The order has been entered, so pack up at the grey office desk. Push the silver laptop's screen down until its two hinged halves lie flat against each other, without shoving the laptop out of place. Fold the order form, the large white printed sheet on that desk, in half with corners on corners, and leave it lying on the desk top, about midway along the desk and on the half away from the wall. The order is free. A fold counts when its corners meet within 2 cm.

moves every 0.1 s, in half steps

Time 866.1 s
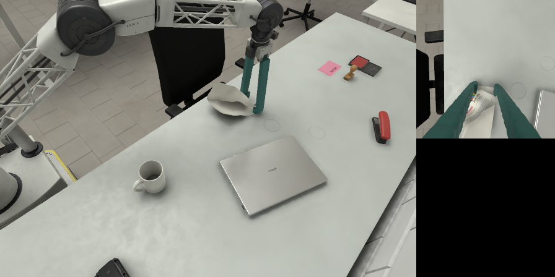C553 R556692449508599506555500416068e427579400

R501534497
hold
R501532497504500501507
hold
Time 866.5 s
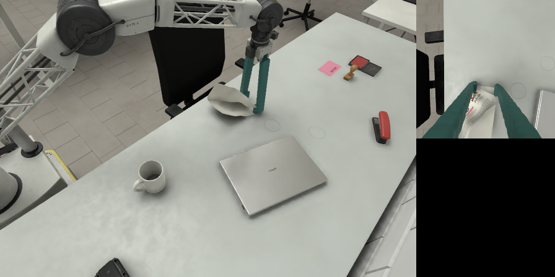C553 R556692449509599506554500416073e427579400

R501534497
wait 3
R501532496
hold
hold
R501530496
R501522496
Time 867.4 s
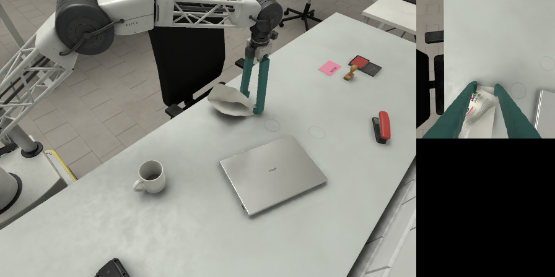C553 R556692449509599506554500416073e426578400

R500514494
R500510494
R499508496
R497506499
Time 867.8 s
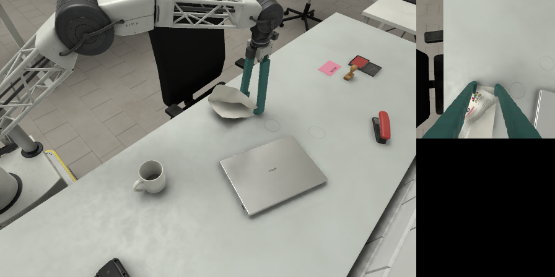C553 R556692448509599506555501416075e426578399

R497504499
hold
R500504500
hold
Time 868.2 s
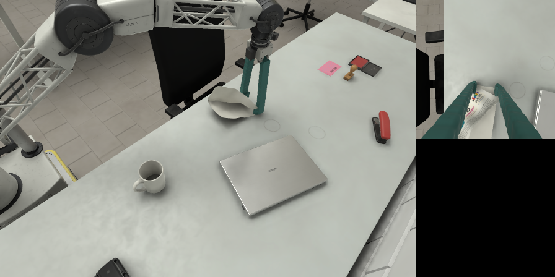C553 R556692448508599507555501416075e426578399

R499504498
hold
R500502500
hold
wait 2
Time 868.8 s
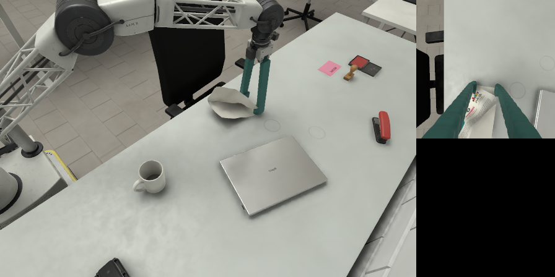C553 R556692448508599507555501416075e426578399

R499500503503500503500
R499498504506500504500
R499498503508500505500
R499496503510500505497
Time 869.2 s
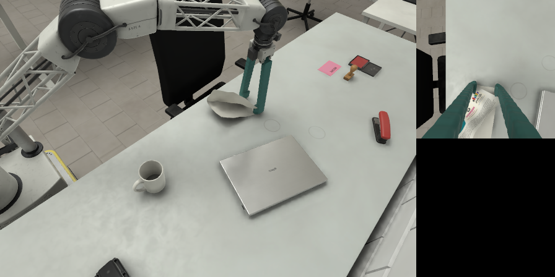C553 R556692449506599511555506416075e428579398

R500496500511500507500
R501496497511500507496
R501496496509498507500
R501496497511498507505
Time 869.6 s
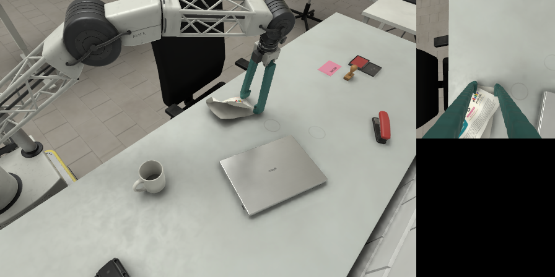C553 R556691448501599517555513417070e431582394

R501496496511500507500
R501494497511500507497
R499496498511498507500
R501498497511498507497
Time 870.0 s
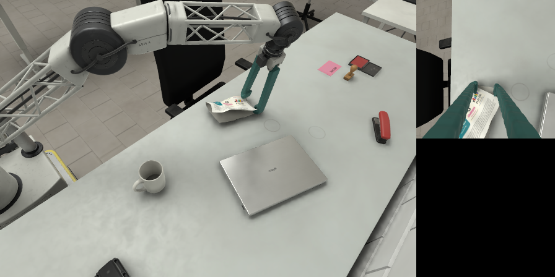C553 R557690448497597524554521419065e435586391

R502496495508500505500
R501496496508500505497
R501496496510498505490
R501496496511498507500
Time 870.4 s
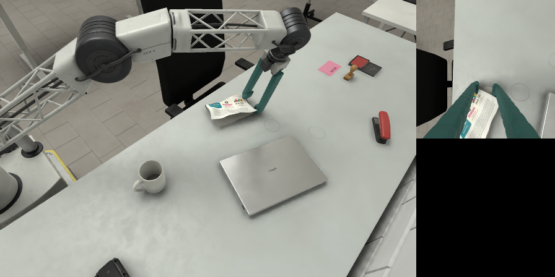C553 R557689447494595530554528421053e438590387

R501496496511498507505
R501496497509500507500
R501496496506500504500
R500500500
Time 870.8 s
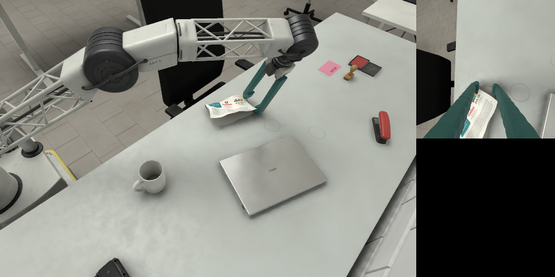C553 R557689446490594534553534422056e442595384

hold
hold
hold
hold
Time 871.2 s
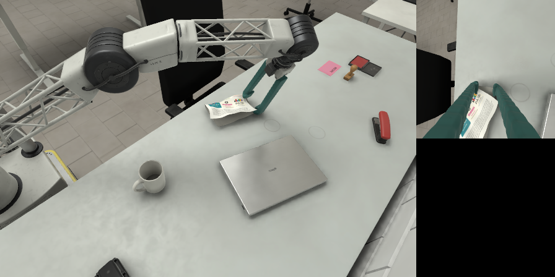C553 R557689446490593534553534423061e442595384

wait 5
R500492500499498498500
R502488499497494499500
R503484501497494497500
R503488501495494498500
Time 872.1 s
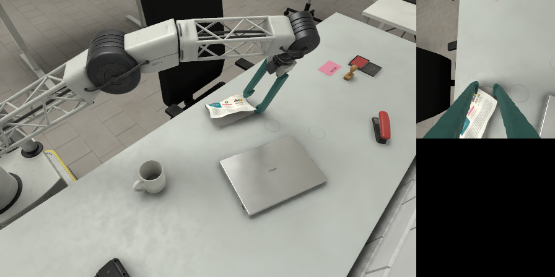C553 R558687446490594533555533423061e443597385

R501474502492496495500
R503476501488498491497
R498472501486500490500
R499472498486500490500
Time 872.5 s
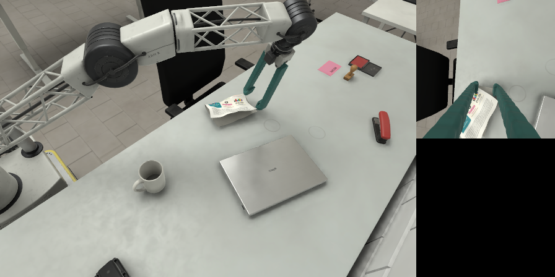C553 R558682447494596526559524423061e440594389

R501474502485500488500
R500470500485500488500
R500470500486502490500
R500476500488502491500
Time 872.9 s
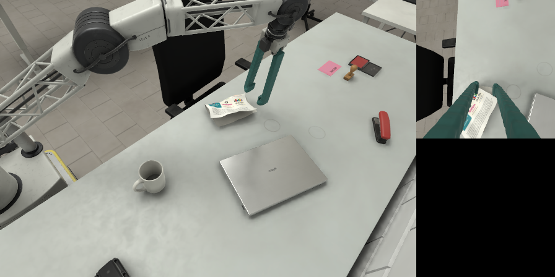C553 R558677447501599516559513421058e435587394

R496472499488504491500
R497470497488504491503
R498476501489504493503
R498476501491502493503
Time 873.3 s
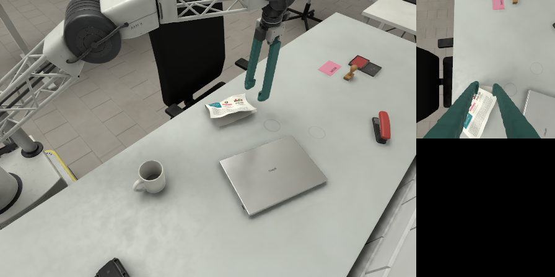C553 R558672447506599509558504419058e430582397

R497482499494502496503
hold
hold
hold
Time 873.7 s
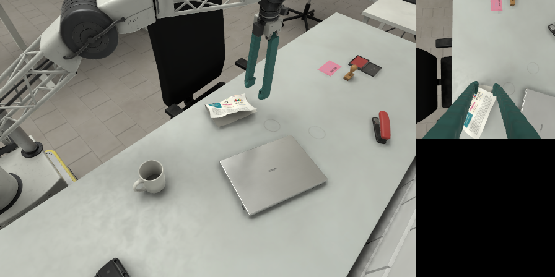C553 R558670447508599506557501418061e428580399

hold
hold
hold
R493502498497510499497
R489502498496522499500
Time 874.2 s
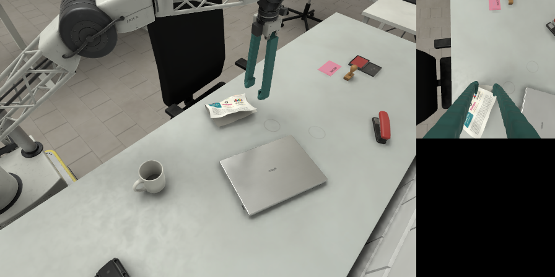C553 R557670447509600505553500415061e427580399

R486500497496530501500
R488502496496530501500
R488502496496530501500
R486500497496530501500
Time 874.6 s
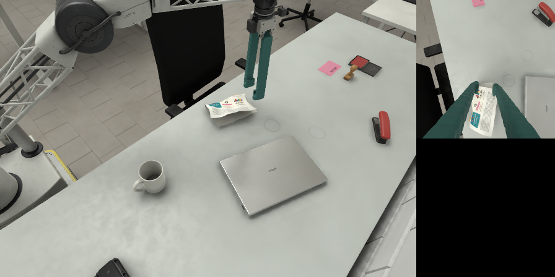C553 R555670446508600501534498406058e425578401

R487502494497530503500
R486502497497528503500
R486504497497528503503
R486504497497528503505
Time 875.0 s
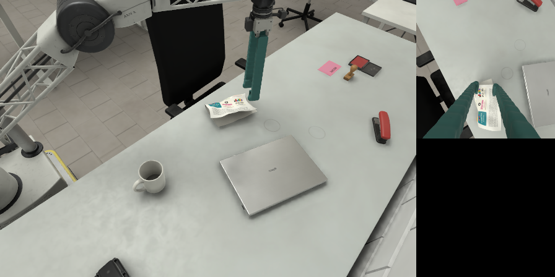C553 R552671445506600497513497401058e425578403

R487508494495530504500
R485516495493530505509
R483520495491528505500
R482522496491526505505
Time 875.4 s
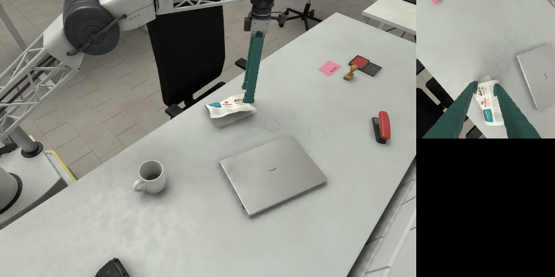C553 R549675444502600492493492401068e427582405

R483524495492526507500
R485520495494524507500
R490518497495514504500
R495514498
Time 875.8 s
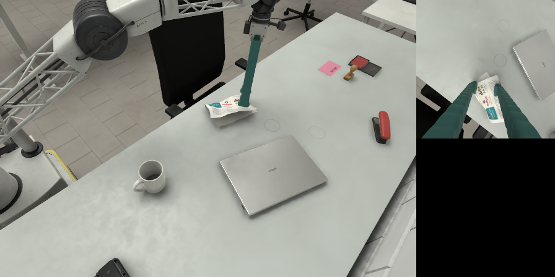C553 R546679444498599488480488403072e430588408

R497512499496500501500
R499514498
R500514500
R499512498498500501500
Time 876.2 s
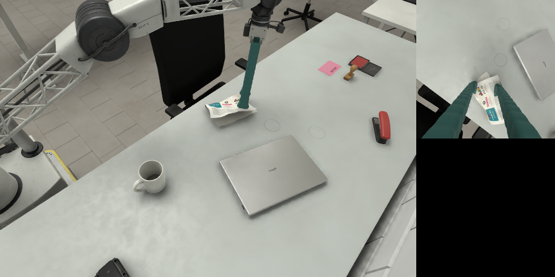C553 R546682444497599487480486403072e431589409

R500514500496500501500
R500514500496500501504
R500512500498498501500
R497512499500496500507
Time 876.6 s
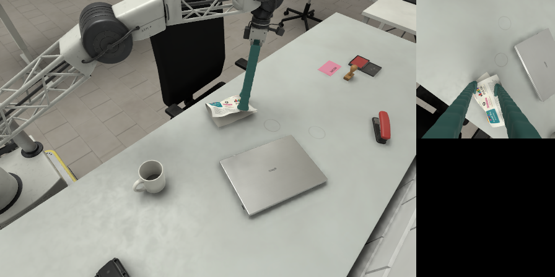C553 R547685444497599485480484403072e432592411

R498512501500496500500
R500512500499496498510
R500514500499496498500
R497512499500496500500
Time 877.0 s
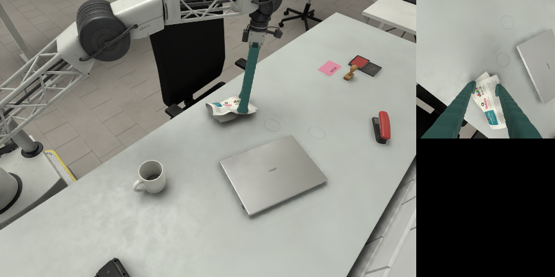C553 R546688444497599484483484403082e431590411

R500512500504496499500
R499514498506496500503
R499512496508496499500
R502514499508498499500
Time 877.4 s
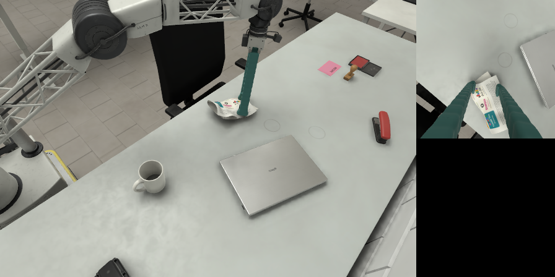C553 R546691443498599488486488402085e429587408

R499508498509498497500
R499510498510498498500
R499510498510500498500
R502510499510500498500
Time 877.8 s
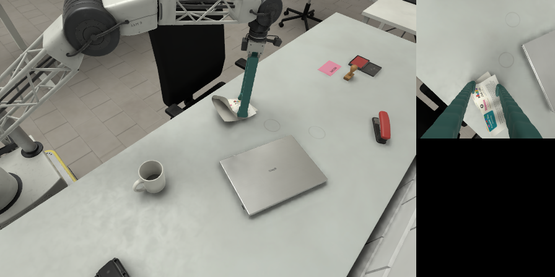C553 R546692443499600495487495401085e427582404

hold
R499506498502500499500
hold
hold
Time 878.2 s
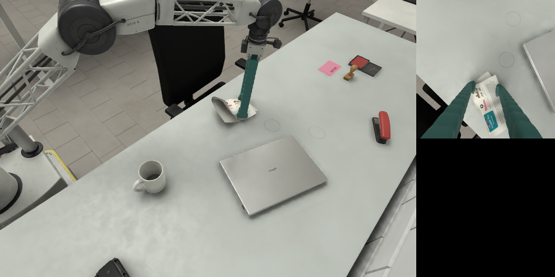C553 R546692443499600498487498401085e426579401

R500504500
hold
hold
hold
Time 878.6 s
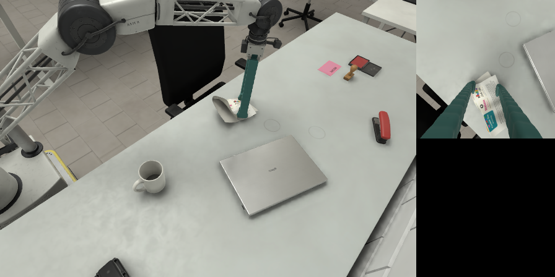C553 R546692443499600498487498401085e426579401

hold
hold
hold
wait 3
R500504500497500499497
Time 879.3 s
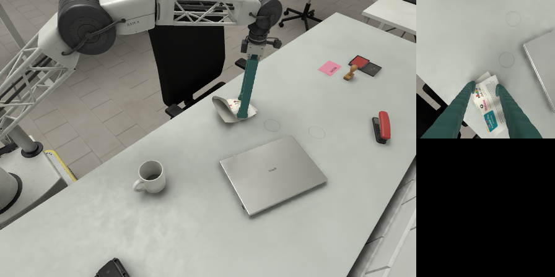C553 R546692443499600498487498401085e426579401

R501504502497498499494
R501504504
R502504506498498501490
R502504506498498501500
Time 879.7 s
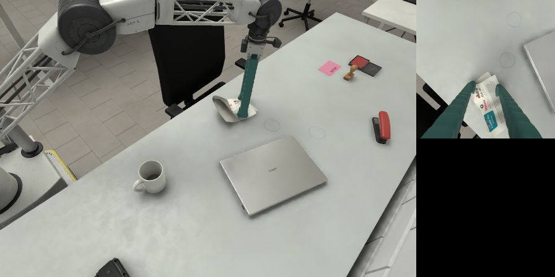C553 R547692444500600498488498401081e426579402

R501504504498498501490
R501504502496498499500
R501504502496498499497
R501504502
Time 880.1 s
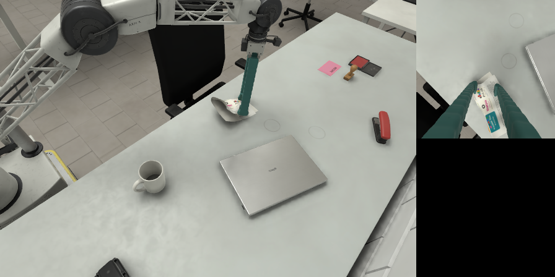C553 R547692445500600497490497401069e427581403

R501504502498498501496
R501504504498496501500
R501504504498496501495
R501504504
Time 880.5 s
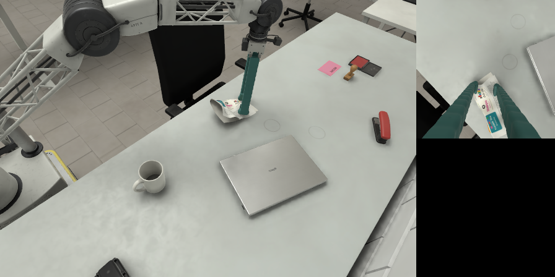C553 R547692446500600497492497400062e427582404

R501504504497498499496
R501504504497496499500
R501504504
R501504502498498501497
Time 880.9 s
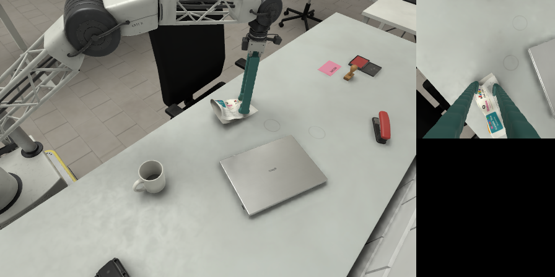C553 R548692446500600496494496400058e428582404

hold
hold
hold
hold
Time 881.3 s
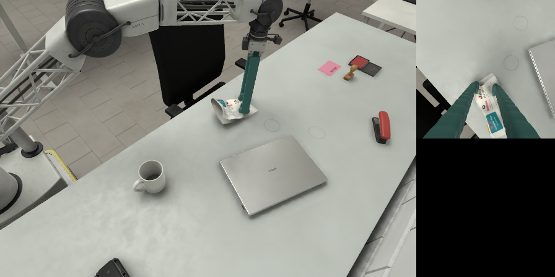C553 R548692447500600496494496400056e428583405

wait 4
R499504503500500500497
R501504504500496500500
R501504504500494500504
R502504506497494499500
